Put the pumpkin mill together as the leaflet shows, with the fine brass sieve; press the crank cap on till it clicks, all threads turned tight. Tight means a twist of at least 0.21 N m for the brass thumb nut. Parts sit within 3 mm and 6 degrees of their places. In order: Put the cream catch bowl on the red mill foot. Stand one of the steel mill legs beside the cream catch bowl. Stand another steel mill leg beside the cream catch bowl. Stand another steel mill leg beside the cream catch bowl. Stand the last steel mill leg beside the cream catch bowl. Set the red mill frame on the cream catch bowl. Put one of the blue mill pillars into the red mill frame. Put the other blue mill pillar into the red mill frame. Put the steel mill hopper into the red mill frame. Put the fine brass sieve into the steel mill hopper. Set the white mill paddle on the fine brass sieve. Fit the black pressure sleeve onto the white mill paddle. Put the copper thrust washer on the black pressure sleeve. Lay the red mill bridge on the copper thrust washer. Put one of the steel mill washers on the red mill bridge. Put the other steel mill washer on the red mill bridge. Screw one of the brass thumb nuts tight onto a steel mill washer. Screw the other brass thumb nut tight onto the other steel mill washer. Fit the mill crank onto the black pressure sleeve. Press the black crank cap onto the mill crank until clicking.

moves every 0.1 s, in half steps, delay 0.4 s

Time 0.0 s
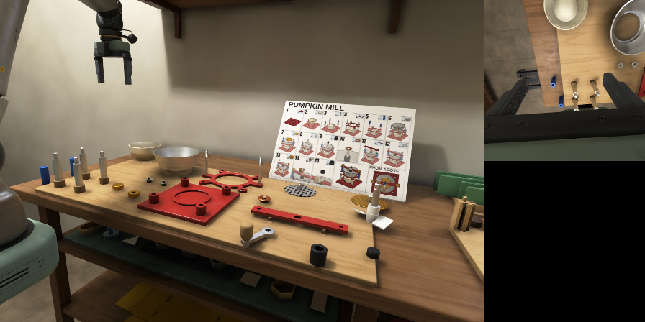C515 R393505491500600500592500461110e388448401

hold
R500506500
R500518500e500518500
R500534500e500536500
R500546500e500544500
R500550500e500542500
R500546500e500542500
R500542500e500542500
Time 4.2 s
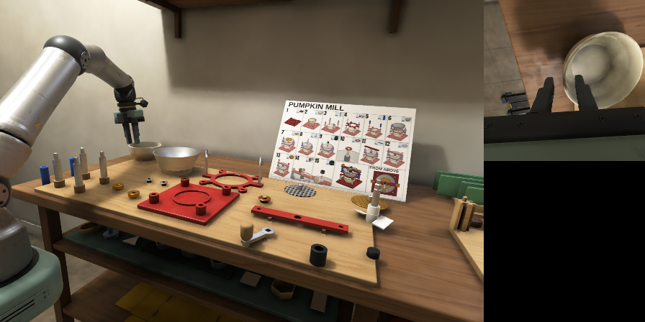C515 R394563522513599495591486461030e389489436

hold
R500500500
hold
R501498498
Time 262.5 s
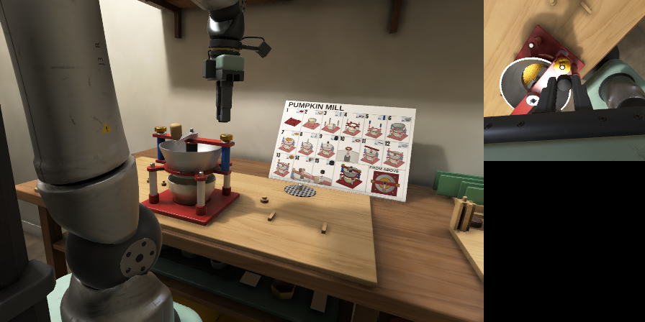C515 R488520406500600499537499407021e450460324

R474520514
R488520505
R497512503
hold
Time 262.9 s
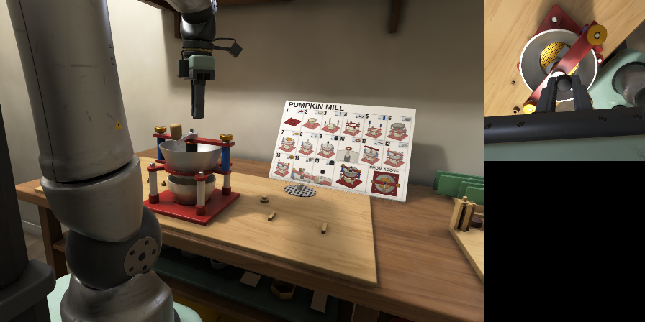C515 R473521414500600499537500407021e452459326

hold
hold
R501502498
R501506496501500498500
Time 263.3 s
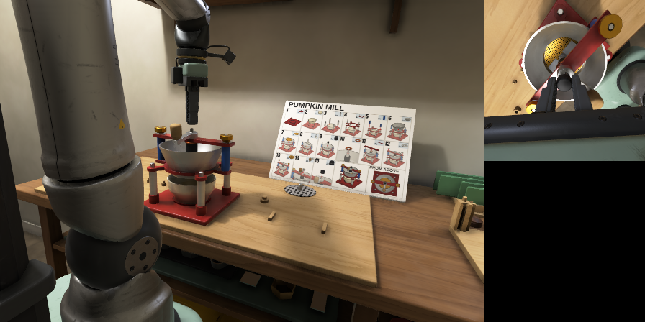C515 R471524416499600499537500407021e452459327

R499508496
R499510498
R500510500
R500510500
R500512500
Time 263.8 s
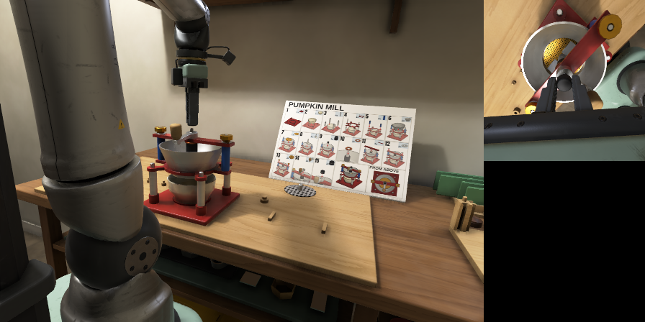C515 R471525415500600500537500407021e452459327

R500512500
R500510500
R500510500
R500512500
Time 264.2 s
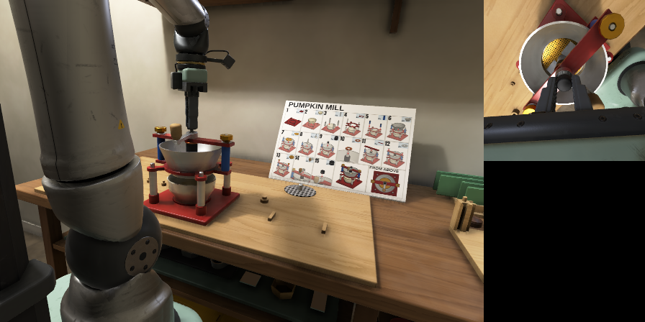C515 R471528415500600500537500407021e452459327

R500516500500500500500
R501518498
hold
R500500500500500500500
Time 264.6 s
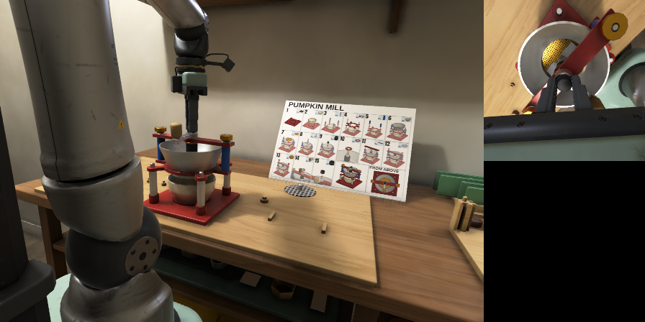C515 R471529415500600500537500407021e452459327

hold
hold
hold
hold
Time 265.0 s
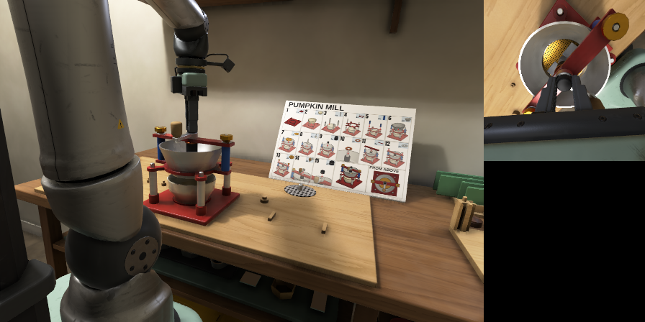C515 R471529415500600501537501407021e452459327

hold
R501498498496500501500
R501496498
hold
R499496498
hold
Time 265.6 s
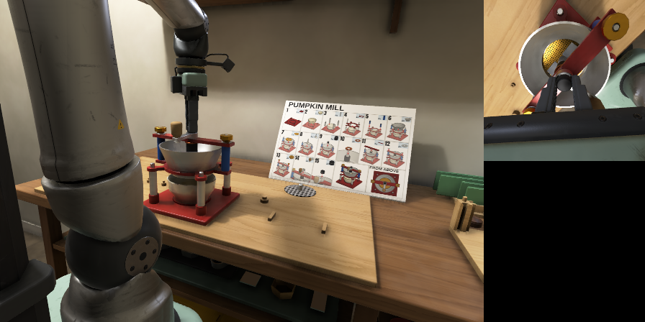C515 R471529415500600501537501407021e452459327

hold
R500500500
R500502500498500501515
hold
hold
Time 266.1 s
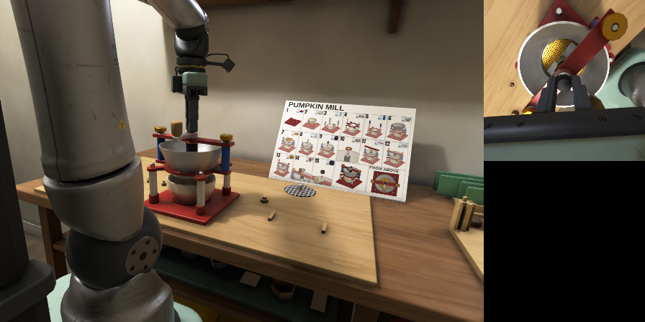C515 R471529415500600500537500407021e452459327

hold
R500498500
R500484500
R499468498500500500524
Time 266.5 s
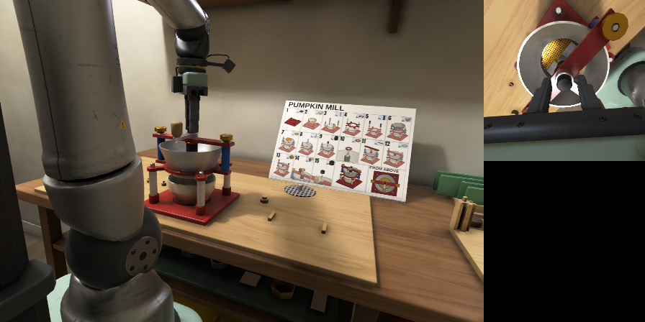C515 R471529415500600499537499407036e453459328

R496450491
R492436483
R487430472
R485430463
R485440465
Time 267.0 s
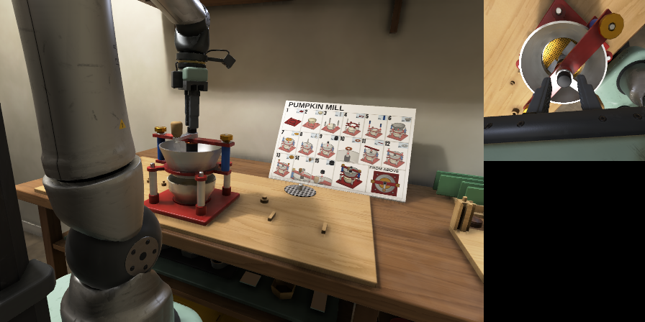C515 R471526415500600499537499407038e452459327

R487452472500500500500
R491464479
R494474484
R496488493
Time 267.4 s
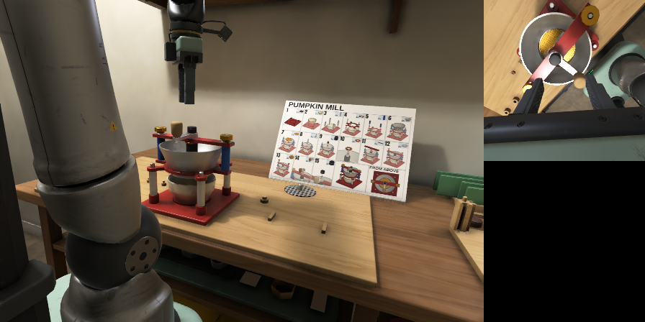C515 R468511409500600499537499407060e449460322

hold
hold
hold
hold
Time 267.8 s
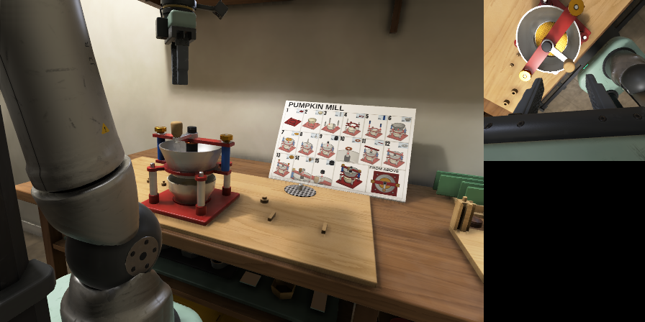C515 R466502404500600499537499407060e446461318

hold
hold
hold
hold
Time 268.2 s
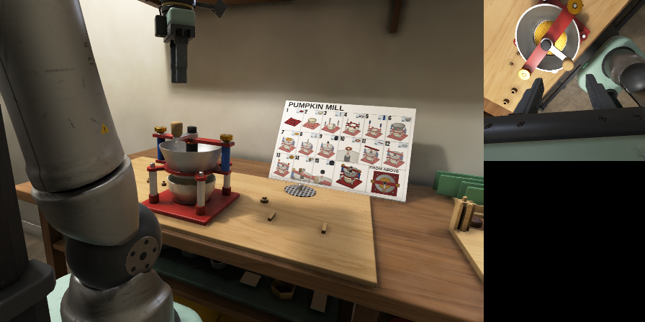C515 R466502404500600499537499407060e446461318

hold
hold
hold
hold
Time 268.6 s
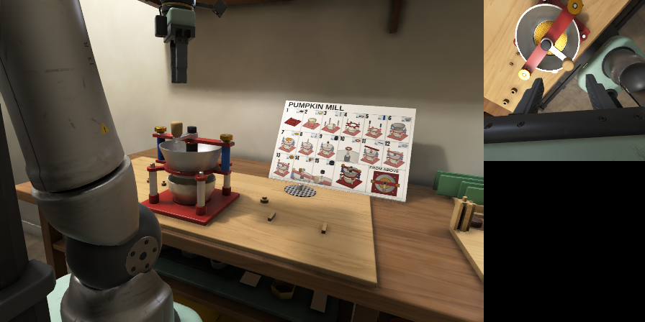C515 R466502404500600499537499407060e446461318

done
